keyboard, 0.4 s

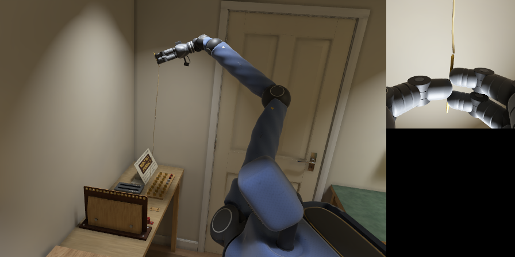R -180 176 1540, -92 40 -2, -3 -11 -99, 0, tips 0 -10 158, 15 8 160, -15 7 160. Base. Camera 1073, 2 33 94, 100 -7 0

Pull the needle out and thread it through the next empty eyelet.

> a85 f82 s41 i5 q3 l15
